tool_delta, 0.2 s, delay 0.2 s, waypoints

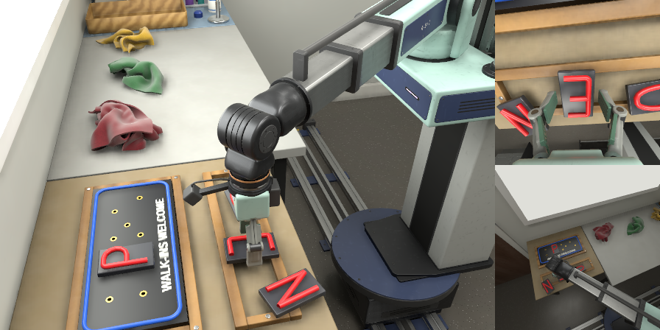R -3 571 567, 0 100 -1, -16 1 99, 70. Camera 1398, -1 58 82, 100 1 0

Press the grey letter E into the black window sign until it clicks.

R500500501500500500472
